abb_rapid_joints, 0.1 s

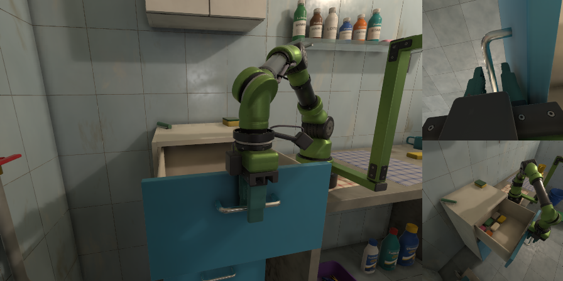R joints -26 41 22 72 -39 82 25, 401 325 125, 0 0 -100, 0 -100 0, 28. Camera 541 637 337, -20 -95 -22, -98 21 -2
MoveAbsJ [-25.8,41.4,21.9,72.4,-38.8,82.1,24.8], vmax, fine, tool0;
g_MoveTo 27.7;

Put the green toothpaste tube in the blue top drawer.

MoveAbsJ [-25.9,41.0,21.8,71.8,-38.9,83.2,24.2], vmax, fine, tool0;
